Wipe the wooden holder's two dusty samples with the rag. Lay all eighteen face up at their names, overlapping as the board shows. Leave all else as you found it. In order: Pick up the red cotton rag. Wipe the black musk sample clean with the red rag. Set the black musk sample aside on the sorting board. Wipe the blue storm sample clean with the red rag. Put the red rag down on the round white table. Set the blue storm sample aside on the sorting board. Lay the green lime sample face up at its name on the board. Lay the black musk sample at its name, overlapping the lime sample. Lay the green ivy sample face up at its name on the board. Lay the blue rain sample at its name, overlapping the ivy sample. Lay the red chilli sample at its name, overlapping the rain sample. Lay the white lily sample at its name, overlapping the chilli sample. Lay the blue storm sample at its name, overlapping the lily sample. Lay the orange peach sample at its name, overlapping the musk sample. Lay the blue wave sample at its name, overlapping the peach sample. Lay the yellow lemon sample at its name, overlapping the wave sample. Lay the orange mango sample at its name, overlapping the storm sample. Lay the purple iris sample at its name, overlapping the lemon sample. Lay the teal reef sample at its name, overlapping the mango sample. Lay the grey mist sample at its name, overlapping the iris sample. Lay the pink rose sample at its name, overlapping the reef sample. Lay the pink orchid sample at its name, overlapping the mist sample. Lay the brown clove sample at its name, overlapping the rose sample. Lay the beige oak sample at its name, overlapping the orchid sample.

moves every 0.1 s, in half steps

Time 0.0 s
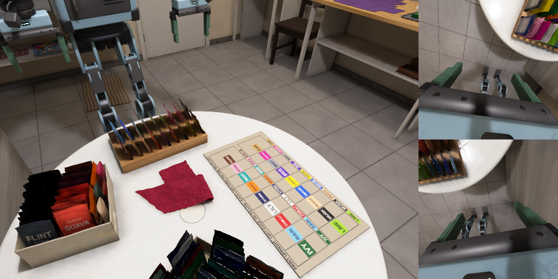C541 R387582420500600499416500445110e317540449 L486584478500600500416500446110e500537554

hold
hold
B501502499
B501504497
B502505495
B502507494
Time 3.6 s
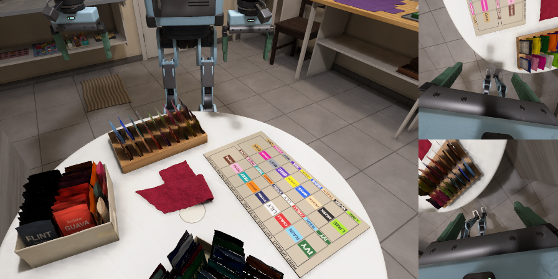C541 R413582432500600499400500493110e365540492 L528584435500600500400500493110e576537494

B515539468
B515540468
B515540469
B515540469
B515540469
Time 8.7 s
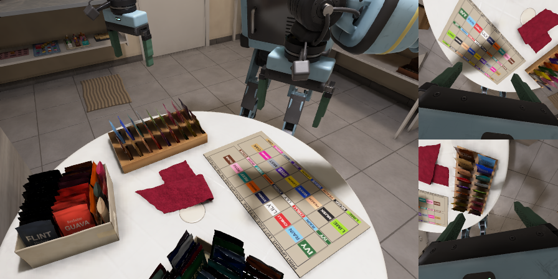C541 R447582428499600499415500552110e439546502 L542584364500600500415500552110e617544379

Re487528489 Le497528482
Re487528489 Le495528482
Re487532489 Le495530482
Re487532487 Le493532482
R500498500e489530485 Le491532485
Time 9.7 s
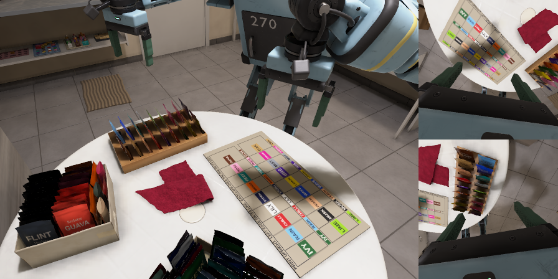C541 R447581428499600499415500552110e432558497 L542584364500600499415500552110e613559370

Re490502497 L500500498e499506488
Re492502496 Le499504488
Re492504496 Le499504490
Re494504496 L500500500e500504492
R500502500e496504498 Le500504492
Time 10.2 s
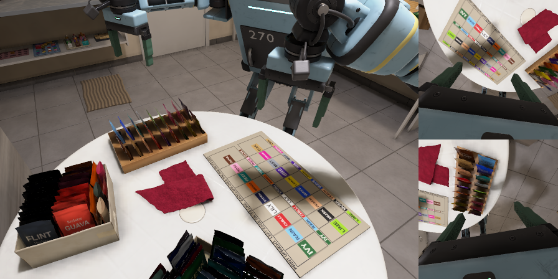C541 R447581428499600499415500552110e429559496 L542584364500600499415500552110e613561367

Re496502498 Le500504494
Re496504498 Le500504494
Re498504496 Le498504494
Re498506496 Le500506494
Re498508496 L500500500e498506496
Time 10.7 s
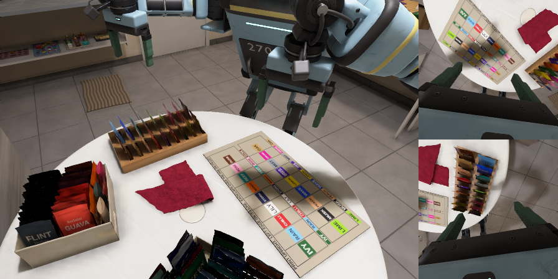C541 R447582428499600499415500552110e428560495 L542584364500600499415500552110e612562366

Re500506496 Le498506496
R500500498e498504496 Le500504498
Re500502498 L500502500e498504498
Re500502500 Le498504498
hold
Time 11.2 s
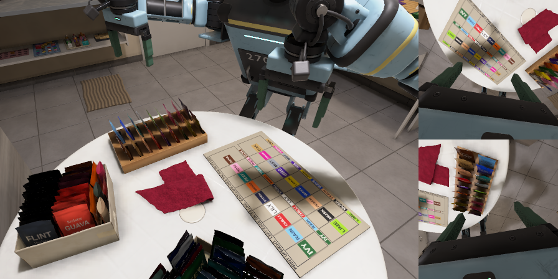C541 R447582428499600499415500552110e428561494 L542584364500600500415500552110e612563365

R500502500e500502500 Le498502498
hold
Re500504500 L500504500e500502500
hold
hold
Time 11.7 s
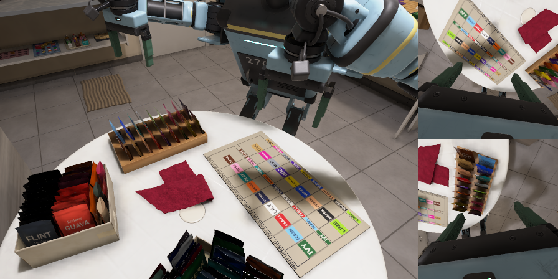C541 R447582428499600499415500552110e428562494 L542584364500600499415500552110e612563365

hold
hold
R514512495502488498460e502496498 L484516499500504502465e494494498
R531524488504474494460e504490494 L464530498498508502500e486488505
R557538480503454488460e507482486 L438550498496512504500e468480508
R576552473503436484460e510486473 L416564497496518506500e456482509
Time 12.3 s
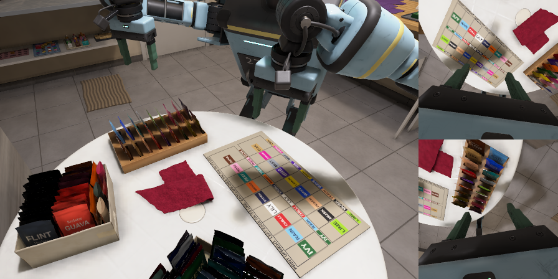C541 R454586425504600502406503534073e429559493 L534590363498600498418499557075e608561366

R586560471503428480460e511508455 L406574496496520506500
R588560469501428478460e511526447 L404576496494520506500
R590562468499428478500 L402578498494520506500
R586562473497432478500 L402576498494520506500
R573566481497446482500 L402578498494520506500
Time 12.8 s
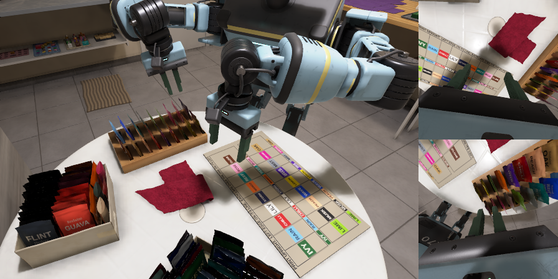C541 R479603417519598511408521468018e433566478 L508611362493600495430498572075e589567369

R553568489497464486500 L402578498494520506500
R534560498498482492500 L404576500492520506500
R518548503498494496500 L410570500492518506500
R506528504 L428556498494516506500
R502512502 L446542499496512504500
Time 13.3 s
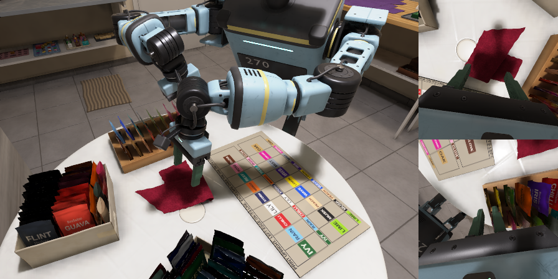C541 R487617416523596513417527452018e434575474 L484629361487599492444500583075e568578379

L468526500
L486512501498502502500
hold
hold
hold
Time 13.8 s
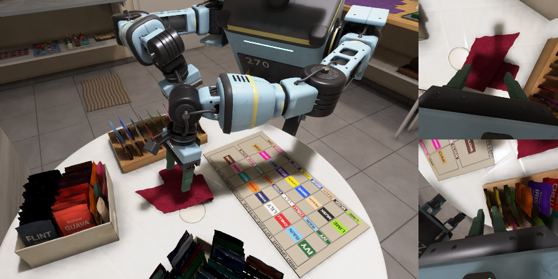C541 R488618416523596513416527452018e434575475 L480633361485598491446500584075e564580382

R500504500500500502500 L500510500
R502510500502500504500 L500520502
R506516502e504498494 L500530502
R506520502500500500500 L500538500
R504520504 L500538500
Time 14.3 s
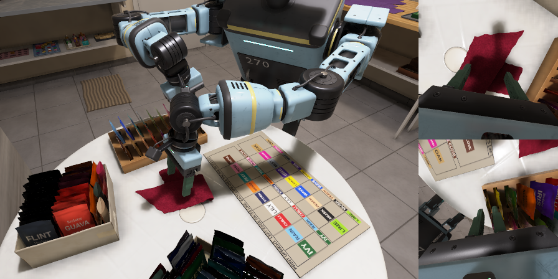C541 R488621417522597513416525452018e434575474 L480639361485598491446500584075e564583382

R502518504 L500534500
R502514502 L498524500
R502512500 L500516500
R502508500 L500508500
L500506500
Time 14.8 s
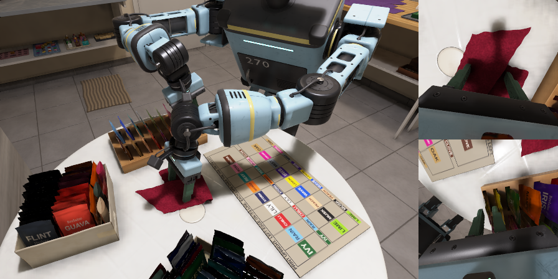C541 R489624417522597513416526452018e434578474 L480644361485598490446500584075e563586382

hold
hold
R500502500500500500489 L500508500502500500490
L500510500502500500490
R500502500 L502510500500500500490
L500510502500500500490
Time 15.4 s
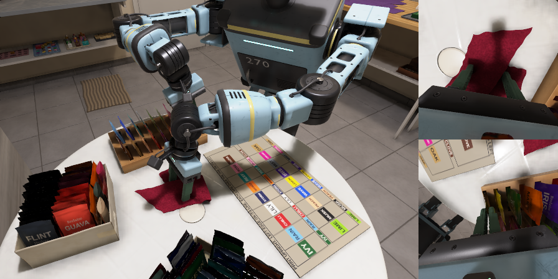C541 R489625417522597513416525452005e434578474 L480644361485598490447500585059e563586382

L500510500502500500490
L500510500502500500490
L502510500500500498490
L502510500500500498490
L500510500502500500490
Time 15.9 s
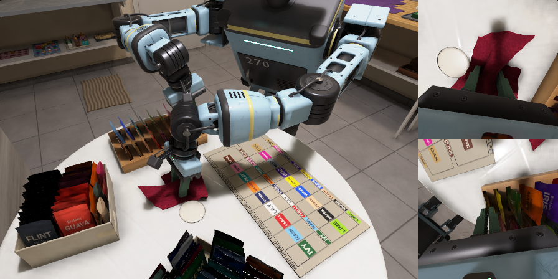C541 R489625417522597513416526452005e434578474 L480644362485598490447500585037e563586383

L500510500502500500490
L502510500500500500490
L502510500500500500490
L502510500500500500490
L500510500500498500491
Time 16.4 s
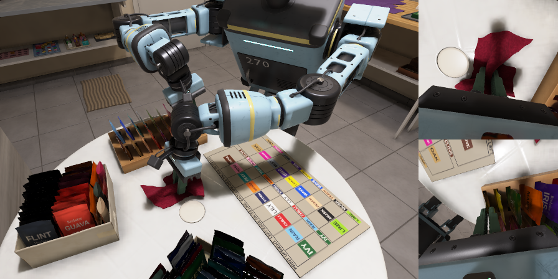C541 R489625417522597513416526452005e434578474 L480644362485598490447500585014e563586382

L500510500502498498493
L502510500502500498493
L502510500500500500494
L502510498500500500495
R500500500500500500497 L502508498500500500497
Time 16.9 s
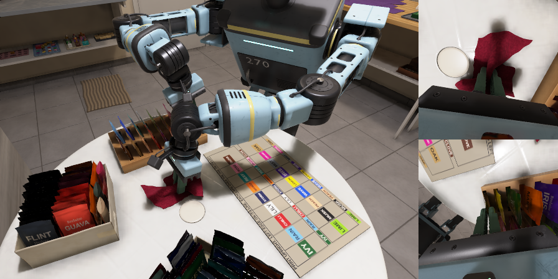C541 R489625417522597513416525452005e434578474 L480644362485598491446500584011e563586382

L500498500
L500480500
L500452500
L502426498e500454494
L500414500
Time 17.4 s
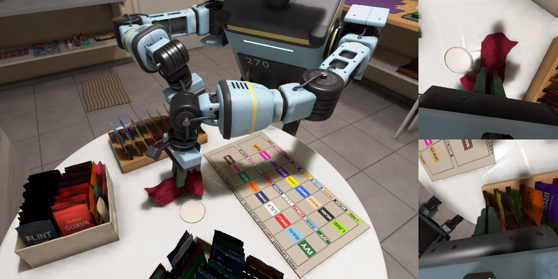C541 R489625417522597513416526452003e434578474 L480635361485598490446500584011e564581381

R500500500500500500504 L500412500
L506418498502504498500
R500498500 L518428493504510498500
R500480498496500506500 L543450483506526500500
R500454498493500514500 L571474474508542500500e569490454
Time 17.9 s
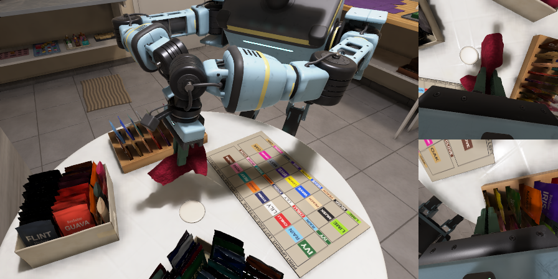C541 R489623417521597512416524452003e434577474 L484615360485599494455499589011e567571379

R500420498488500525500 L594492464510554499500
R500394496482500531500 L604500462510560501500
R507396488478508529500e521416489 L608506459510562505500
R518416475477518521500 L608506461510562505500
R535448452472536504500 L608506459510564507500
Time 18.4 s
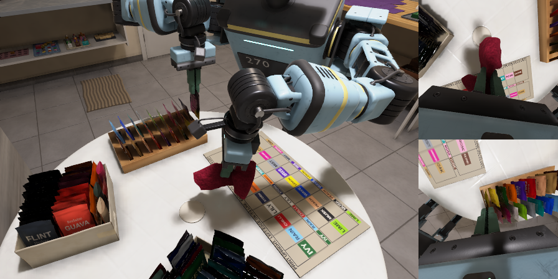C541 R491598414497600494410495456003e439558471 L512614350484598511508490599011e593575367

R554482429467552486500 L608506459513564511500
R565498418466560474500 L608504459511564513500e579514487
R567502416466560468500 L608504459509564515500e572510492
R567506416468560462500 L608504459509562519500e566514496
R567510414469560458500 L606504459511560521500e554512499
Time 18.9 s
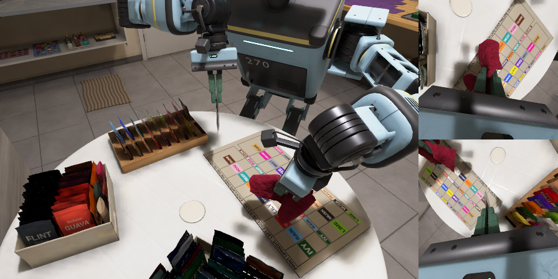C541 R508596393508593463401512509003e445560462 L542615339483594531564487576011e614579364

R569518414471558454500 L604504460509558523500e548508501
R569524416473554450500 L598504464509554523500
R567526416475552445500 L580502471507546520500
R565528416474548443500e530568462 L557502478505534516500
R565530418476544439500e536578464 L531502488503520510500
